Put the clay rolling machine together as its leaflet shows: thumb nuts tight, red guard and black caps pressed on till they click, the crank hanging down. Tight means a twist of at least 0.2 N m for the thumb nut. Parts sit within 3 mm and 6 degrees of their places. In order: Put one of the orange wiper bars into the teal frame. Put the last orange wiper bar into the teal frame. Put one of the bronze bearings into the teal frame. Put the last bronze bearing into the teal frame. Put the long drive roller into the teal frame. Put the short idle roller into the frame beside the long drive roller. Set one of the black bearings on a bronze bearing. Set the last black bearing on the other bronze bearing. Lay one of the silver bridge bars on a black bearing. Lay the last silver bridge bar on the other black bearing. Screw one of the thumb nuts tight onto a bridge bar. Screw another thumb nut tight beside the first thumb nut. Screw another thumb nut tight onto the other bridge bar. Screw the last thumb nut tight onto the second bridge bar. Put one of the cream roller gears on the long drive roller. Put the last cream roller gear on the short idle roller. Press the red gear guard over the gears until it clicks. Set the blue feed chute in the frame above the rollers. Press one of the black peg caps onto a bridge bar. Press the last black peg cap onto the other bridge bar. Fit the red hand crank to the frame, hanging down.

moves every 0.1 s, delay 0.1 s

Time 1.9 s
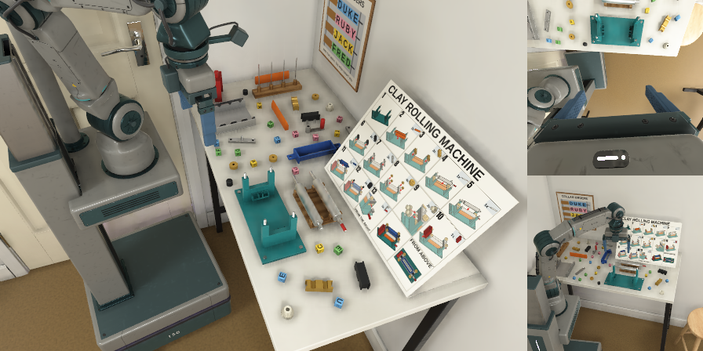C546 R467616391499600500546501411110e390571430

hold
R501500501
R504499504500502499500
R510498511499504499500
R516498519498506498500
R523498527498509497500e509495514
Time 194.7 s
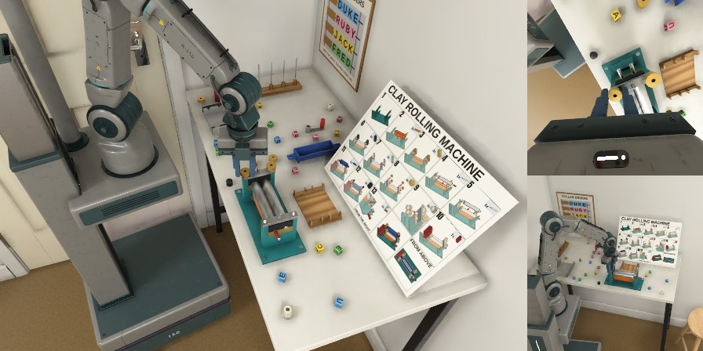C546 R485675418500600500600500494024e421568453

R500500500500545500500
R500500500500547500500
R500500500500546500500
R499500500500540500500
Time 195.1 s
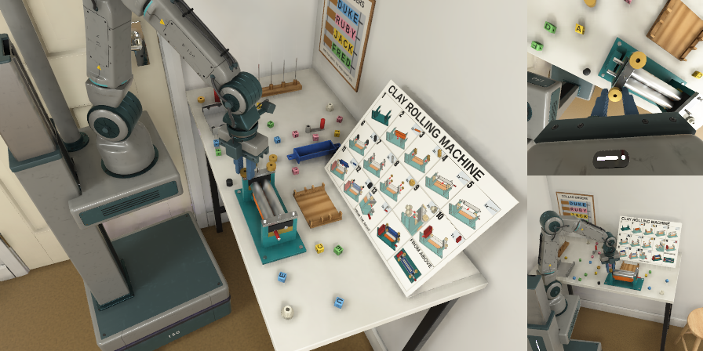C546 R485675418500600500575500434024e421568454

R499500500500531500500
R499500500500518501500
hold
hold
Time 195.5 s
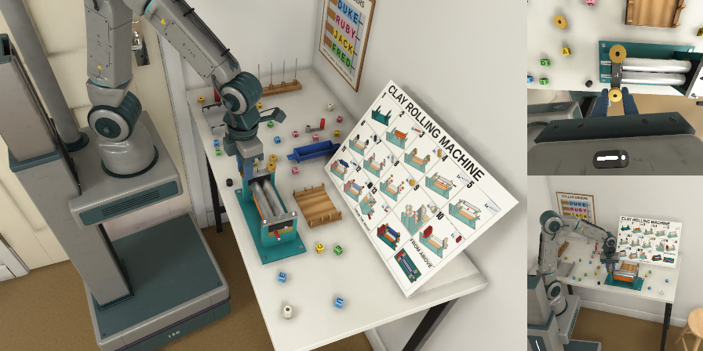C546 R485675418499600499545500411024e422568455

hold
R499500500500512500500
R499500500500524500500
R499500500500533500500
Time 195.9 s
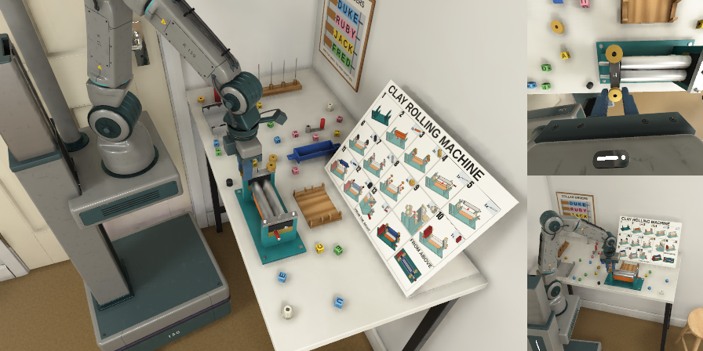C546 R485675418499600499534500406024e422568455

R499500500500539500500
R499500500500541500500
R499500501500542500500
R499500501500542500500
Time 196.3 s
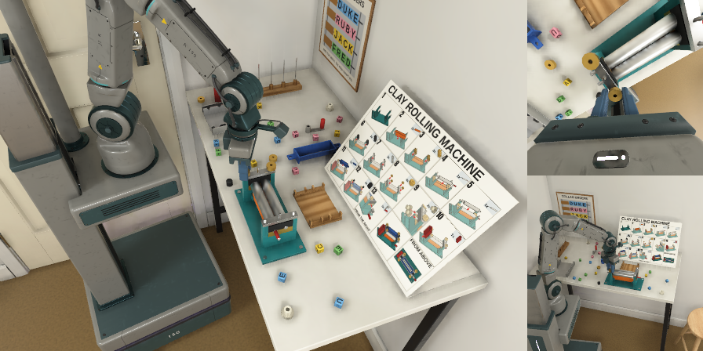C546 R485675418499600500478499402024e422568456

R499500501500542500500
R499500501500541500500
R499500501500541500500
R499500501500542500500
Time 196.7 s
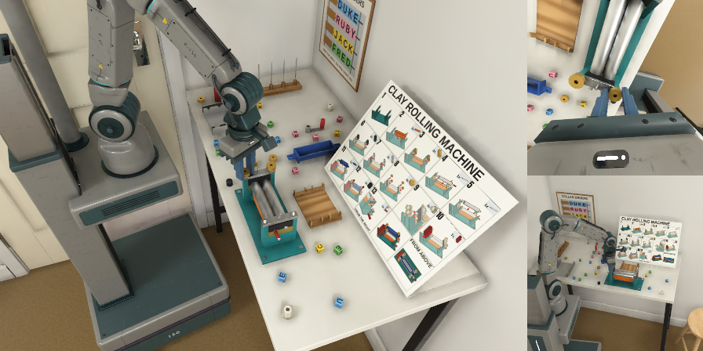C546 R485675418499600500426499433024e423568456

R499500501501542500500
R499500501501542500500
R499500501500540500500
R500500500500530500500
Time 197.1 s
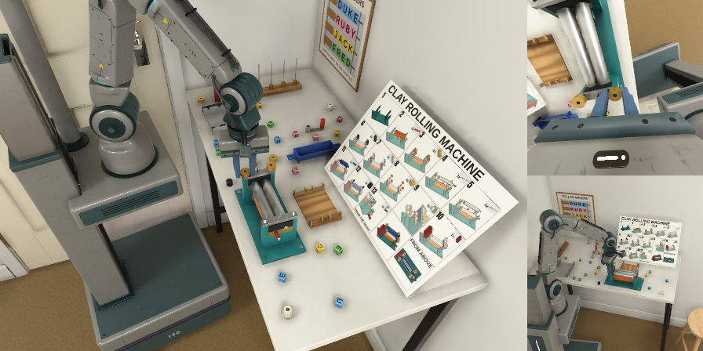C546 R485675419499600501401499488024e423569457

R500500499500520500500
R499500499500516500500
R500500500500495500500
hold
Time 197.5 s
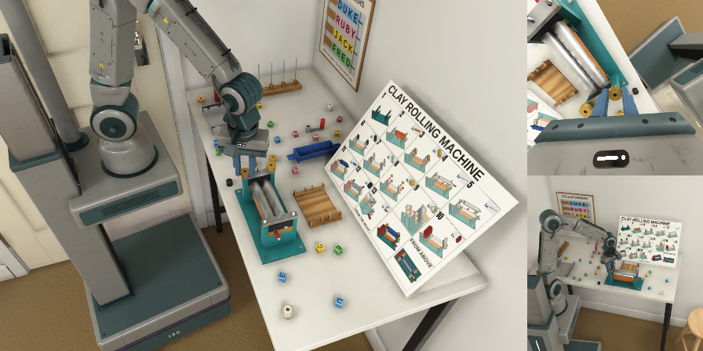C546 R485675419499600501401499516024e424569458

hold
hold
hold
R500500499500509500500
R500500498499520500500
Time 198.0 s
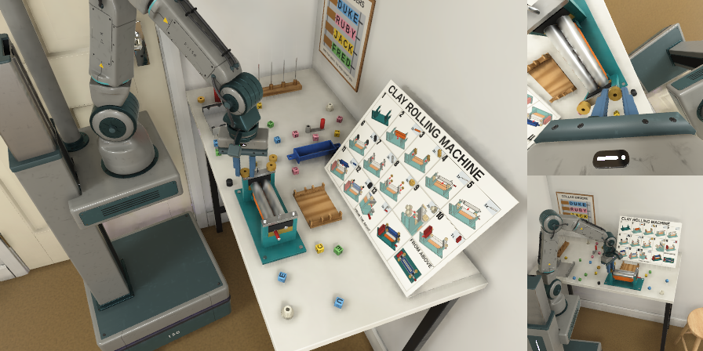C546 R485675419499600501400499508023e424569458

R500500498499530500500
R500500499500533500500
R500500500500527500500
R500500500500518500500
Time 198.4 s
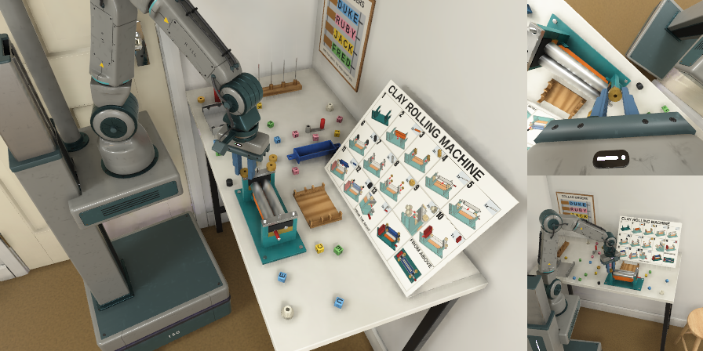C546 R485675418499600500412499547024e424569459

R501500500500513500500
R500500500500512500500
R501500500500512500500
R500500500500514500500
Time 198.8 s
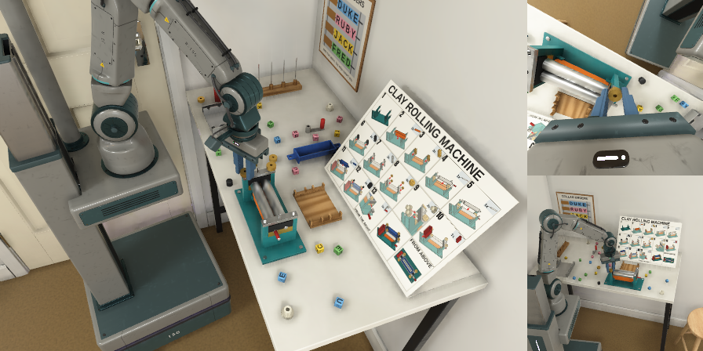C546 R485675418499600500423499564024e425569459

R500500500500522500500
R500500500500530500500
R500500500500524500500
R501500500500514500500
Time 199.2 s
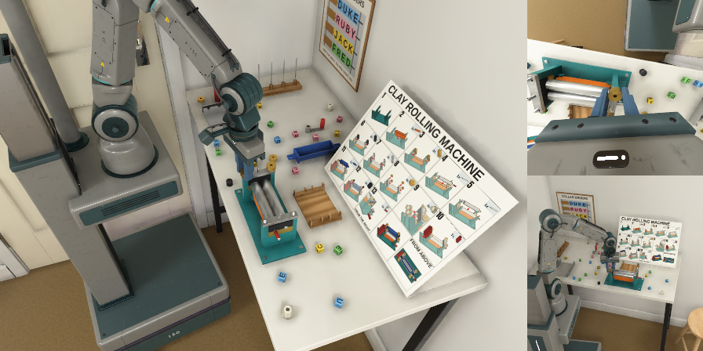C546 R485675418499600501448499586024e425569460

R500500500500509500500
R500500500500507500500
R500500500500507500500
R500500500500507500500
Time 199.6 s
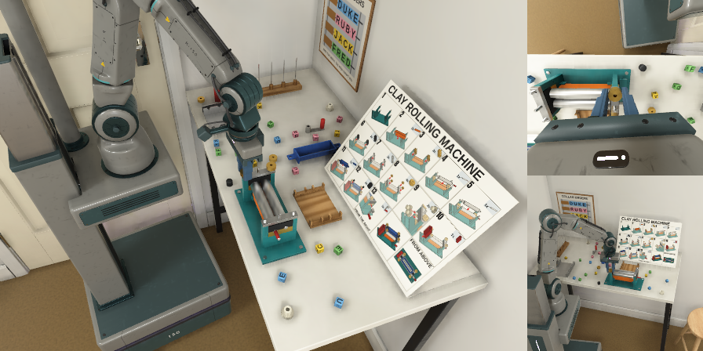C546 R485675418499600501460499591024e425569461

hold
hold
R500500500500501500515
R500500500500501500510
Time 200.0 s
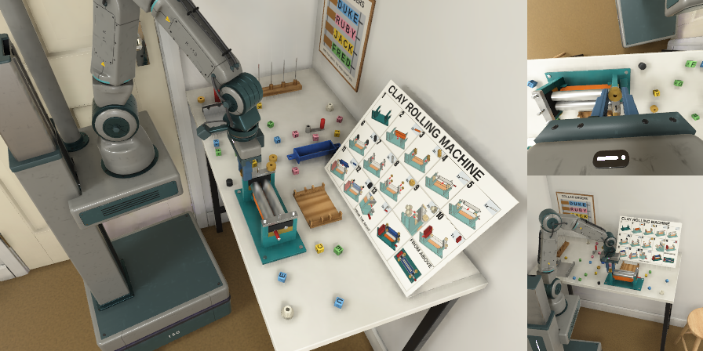C546 R485675418499600501464499593026e425569461

hold
hold
R500499500
R500493500500499500500
R500487500500498500500
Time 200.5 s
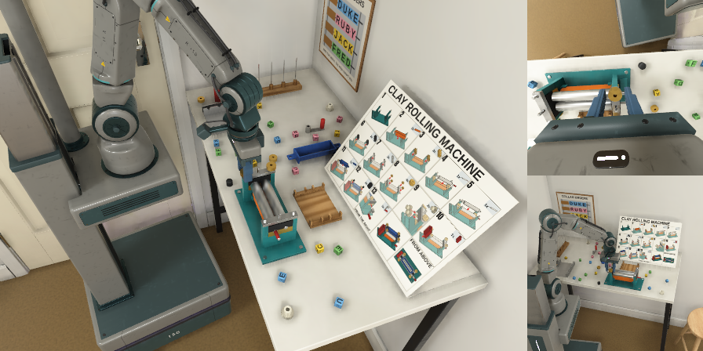C546 R485675418499600501465499594034e425569461

R500486500
R500490500
R500495500
hold
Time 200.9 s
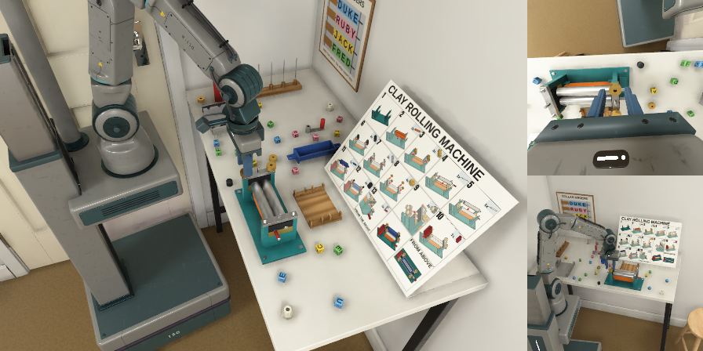C546 R485670418499600501463499593034e422568460

hold
hold
R504491507500491500506
R508484517500482500500
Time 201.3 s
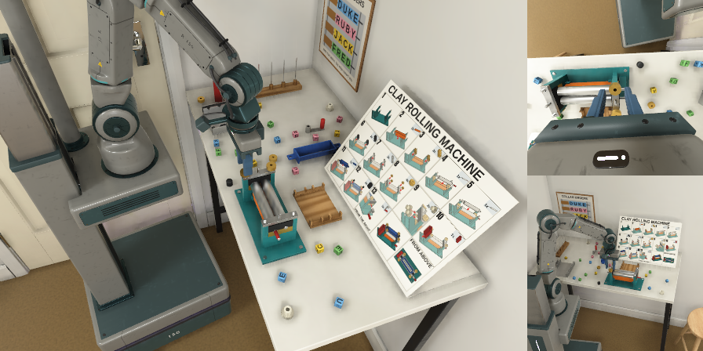C546 R485670419499600501462499593034e422568460

R515486534500475500500
R522494548500471500500
R526502555500468500500
R526508554500467500500
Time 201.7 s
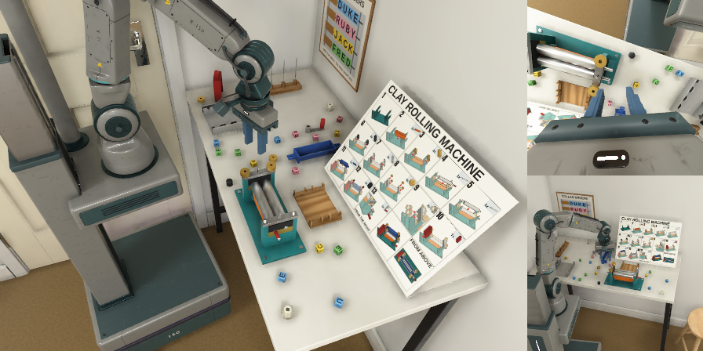C546 R493665435499600500430499571040e419567461

R523521548500464500500
R519535540500462500500
R513545529500465500500
R508546518500471500500
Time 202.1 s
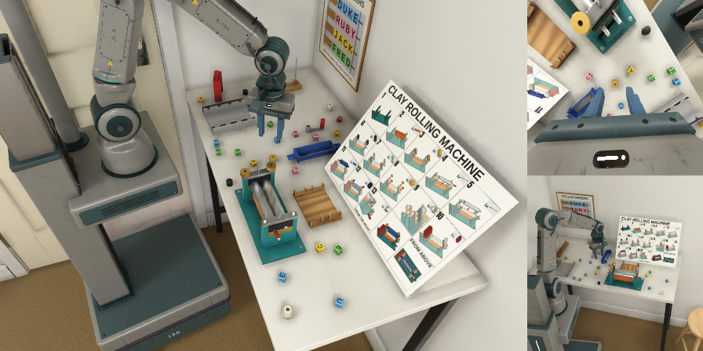C546 R502676454499600499403499524040e428570468

R504535509501483499500
R501522503
R500510500
hold
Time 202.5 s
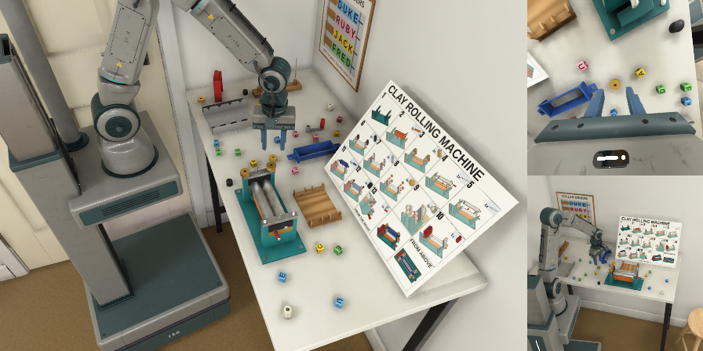C546 R503689457499600500400499503040e437574471

hold
hold
R499508500
R499516500
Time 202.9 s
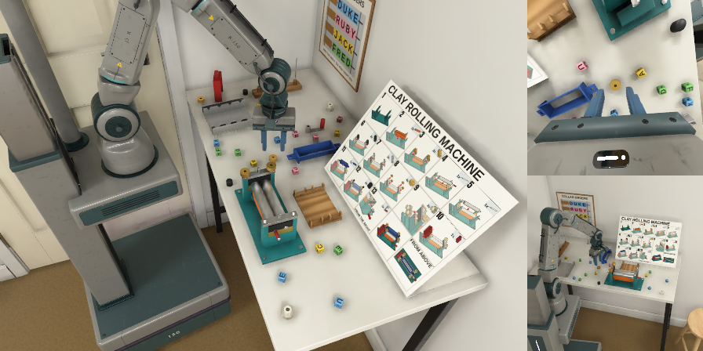C546 R503690457500600500400500504040e438574471

R500519500
R500518500
R500515500
R500511500
